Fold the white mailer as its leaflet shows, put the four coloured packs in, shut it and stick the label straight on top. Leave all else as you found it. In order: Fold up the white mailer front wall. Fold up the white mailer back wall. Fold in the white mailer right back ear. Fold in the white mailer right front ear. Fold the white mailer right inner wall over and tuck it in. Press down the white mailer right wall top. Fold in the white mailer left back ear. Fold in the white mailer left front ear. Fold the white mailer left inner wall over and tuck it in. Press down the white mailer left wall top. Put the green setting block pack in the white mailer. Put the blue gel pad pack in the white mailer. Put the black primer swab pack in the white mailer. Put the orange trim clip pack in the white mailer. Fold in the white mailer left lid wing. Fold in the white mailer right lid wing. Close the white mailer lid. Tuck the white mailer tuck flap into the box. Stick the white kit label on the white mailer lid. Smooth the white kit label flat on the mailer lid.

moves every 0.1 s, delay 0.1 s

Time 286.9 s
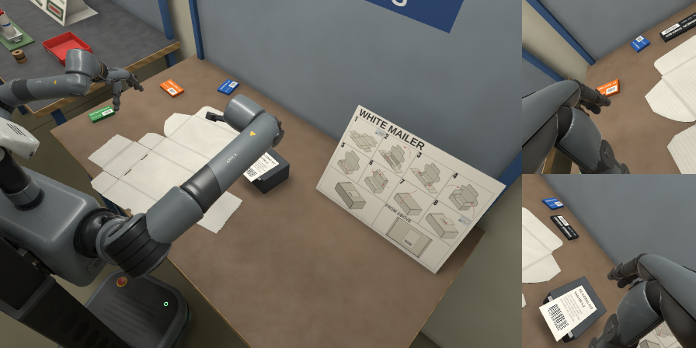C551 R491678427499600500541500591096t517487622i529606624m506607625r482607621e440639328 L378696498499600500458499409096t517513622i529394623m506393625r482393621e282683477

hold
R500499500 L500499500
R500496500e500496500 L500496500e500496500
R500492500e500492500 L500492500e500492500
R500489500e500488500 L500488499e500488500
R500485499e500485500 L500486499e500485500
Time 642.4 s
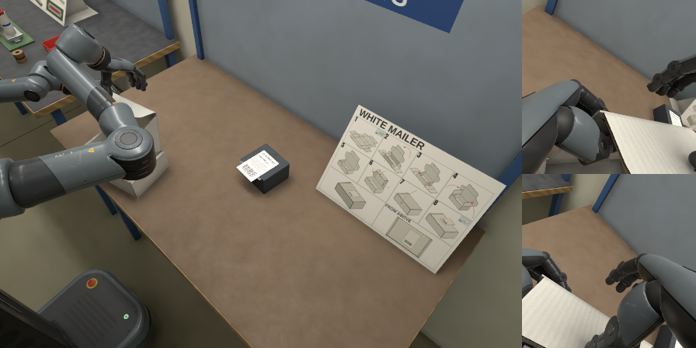C551 R388669472493599489553513584082t517498624i528596625m506597624r483597621e426637380 L376687477572535440451465421005t517464623i524444624m506441624r486437620e241670465

R496506494500498500500t502501500 L497499494506500497500
R496506494500498500500 L497499493506500497500
R498506496t501501500 L497499494505500497500
R498507498 L498500495503500498500
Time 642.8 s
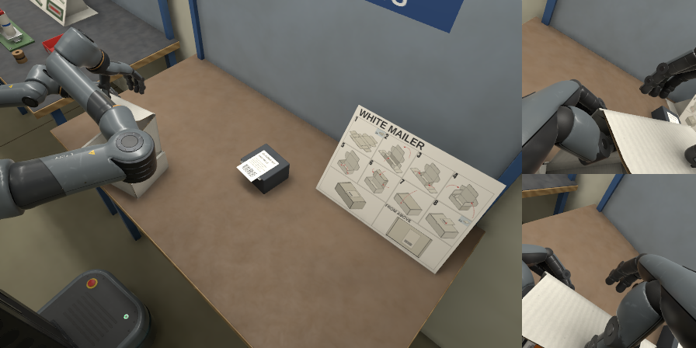C551 R387671470493599488551514585083t517497623i528596625m506597624r483597621e427638378 L375687476573537443449474418005t517464623i524443624m506441623r486438620e239673462

R499508499500500500500 L499500497502500498500t508473487i500508497r500503499
R499508499 L499499497502500498500
R500508499t501503501 L499499497502500499500
R500508500 Le499498502
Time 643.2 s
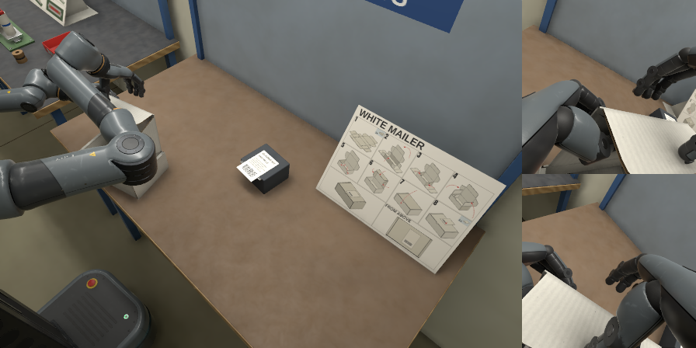C551 R386673469492599487550515585085t517496623i528596625m506597624r483597621e427639378 L374687474575537445448480417005t518463623i524443624m506441623r486439619e238675459

R501507501t500505501
R501507501
Lt507474488i500510497
R500503500t501506501
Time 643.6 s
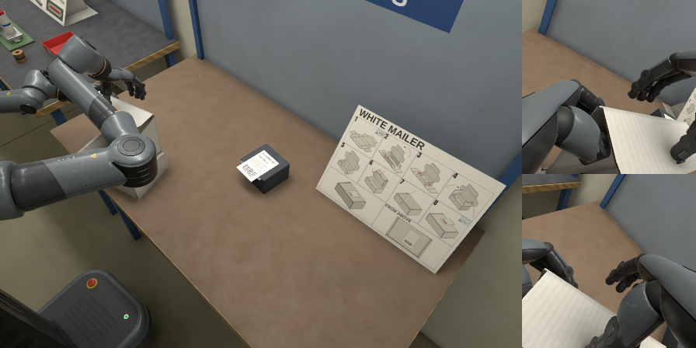C551 R387675469492599487550515585085t517495623i528596625m506597624r483597621e427640377 L374687474575537445448481416005t518463623i524442624m506441623r486439619e238675460

hold
hold
R500502501501498499500t500506501
R500503502501497499500 Lt505480492i500508497m500508496
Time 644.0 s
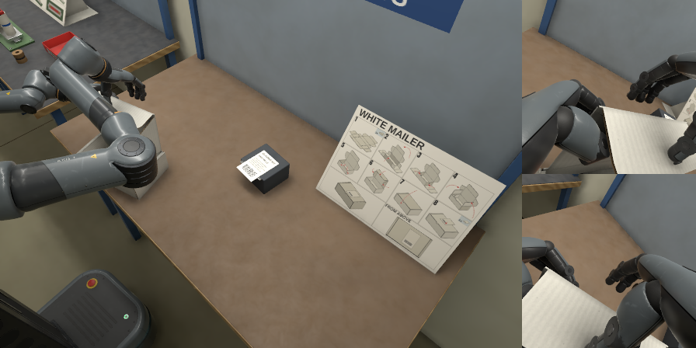C551 R387676469492599487550515585084t517496623i528596625m506597624r483597621e427640377 L374687474575537445448481416005t518463623i524442624m506441623r486439619e238675460

R501504502501497500500 L498499500502501500500t502493498i500503499m500503499r500501500
R501503502500498500500 L496499500504501499500t500501500i500499500m500499500r500499500
L494499501506502497500t500501500i500499500r500498500
R501501501501499499500 L493499501507503497500t500502500i500499500m500498500r500497500
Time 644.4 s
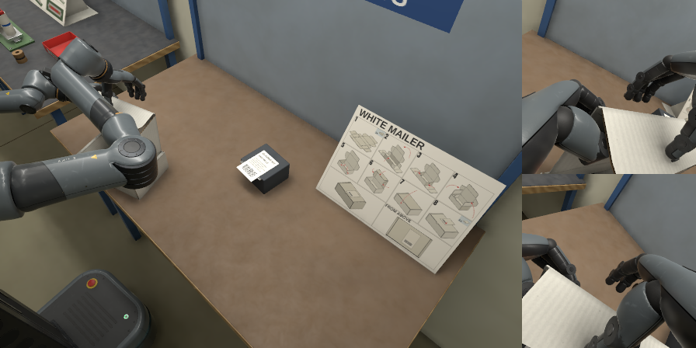C551 R386677470493599487547515587084t517496623i528596625m506597624r483597621e427641377 L373687474575538446448484416007t518464623i525441625m506440624r486440619e237674459

Rt500506501 L493500501506503497500t500502500i500499500m500498500r500497500
L494500501506504497500t500506500i500496500m500494500r499494501
Rt499505501 L494500502505505498500t500513500i501490499m500489500r499488501
Rt499504501 L495500502505506499500t500519499i502484498m500484500r499486502
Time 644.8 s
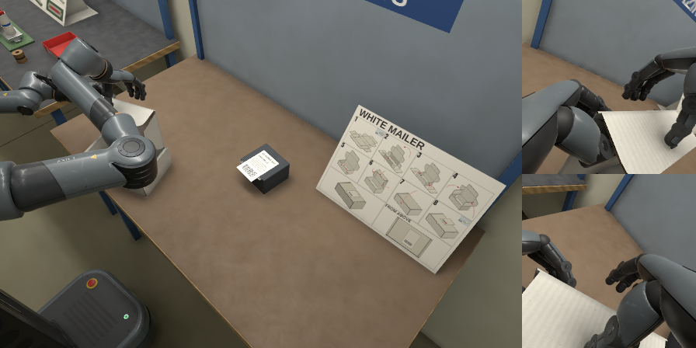C551 R386677470493599487546514588082t518498624i528596625m506597624r483597621e427641377 L371686474574540446443495418016t518469624i525435625m506436624r486435619e233671460

L496501501504508500500t499524499i502481499m500483501r499484501
Rt499502500 L497500502503509501500t499521498i501488500m500488501r499486500
Rt499502500 L498499503502509501500t499508499m500495500r499492500
Rt499502500 L498499504501508502500t500497501i500500501r500498500e509447524
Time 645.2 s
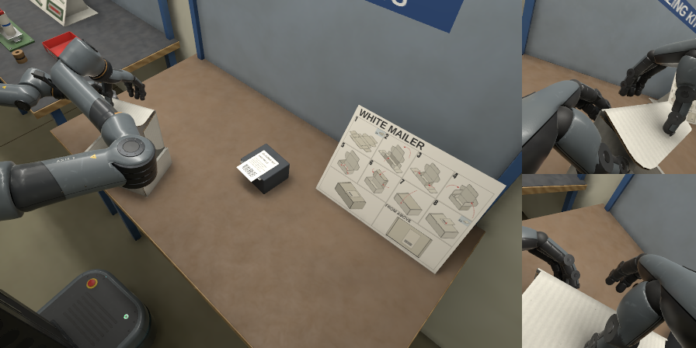C551 R386677470493599487546514588081t517499624i528596625m506597624r483597621e427641377 L369686474569542441435500424057t517491623i527417624m506419625r484418621e232658467

Rt499502500 L497500506501507502500r500502500e509458517
Rt499502500 L498500504502506502500t500495501i500501500e508475510
Rt498501500 L499499500502506501500r500502500e504496503
L499500500501508502500
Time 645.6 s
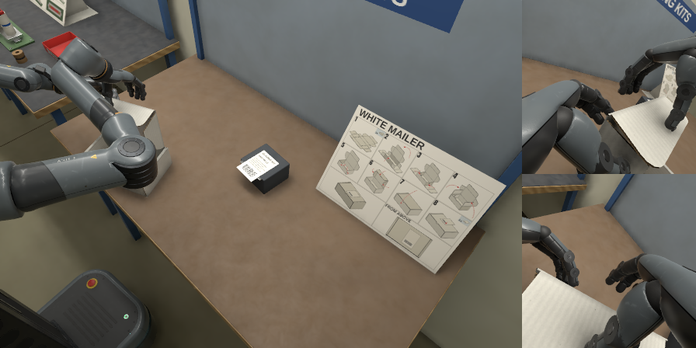C551 R386677470493599487546514588082t517498624i528596625m506597624r483597621e427641377 L367686475560545434426500433060t517492624i527416625m506416624r484415621e236641475

L499500500501510502500
L498499501502510502500
L497499502502510502500
L496500503502508502500
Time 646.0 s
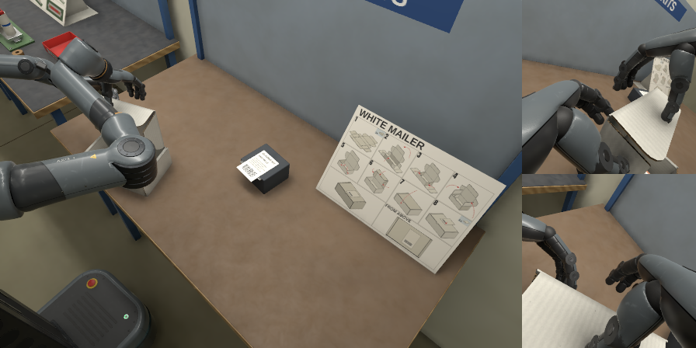C551 R386677470493599487546514588083t517497624i528596625m506597624r483597621e427641377 L366686475550548428418500443058t517491624i527416625m506416624r484416621e237647474

L494500504502506501500
R501501500 L491501506502502501500t500499500r500501500
L488502508502499501500t500499500i500501500
L488502509504497502500t500498500i500502500m500501500r500501500
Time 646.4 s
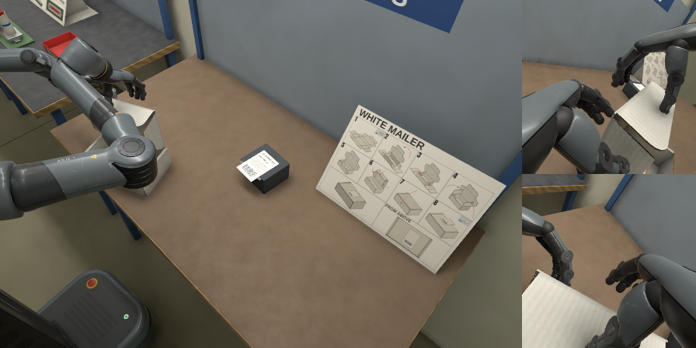C551 R386677470493599487546514588083t517497624i528596625m506597624r483597621e427641377 L363686476543550425413500450058t517491624i527416625m506416624r484416621e237649474

L490502509507497502500t500494500i500504500m500502500r500501500
L493503509511498501500t500498500i500501500m500501500r500501500
Rt500502500 L496505508514499501500
L498506508516500502500m500501500r500501500
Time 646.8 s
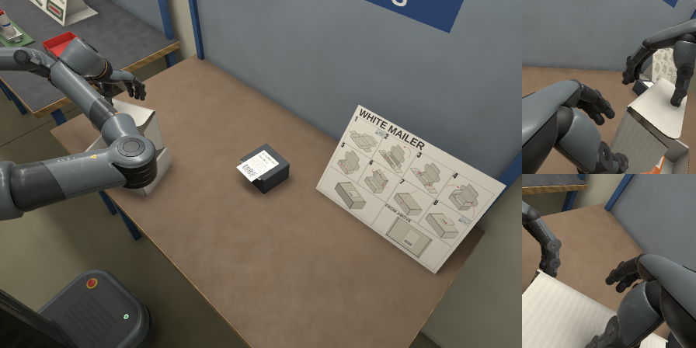C551 R386677470493599487546514588083t516497624i528596625m506597624r483597621e427641377 L359688481545559432415504447052t517487624i527419625m506417624r484417621e233644472

L499505508518501502500i500501500e499485502
L500505509519501502500t500498500r500502500e499485502
L500505508518501502500t500494500i500504500m500501500r500502500
Rt499503501 L500506508518501502500t500498500i500501500
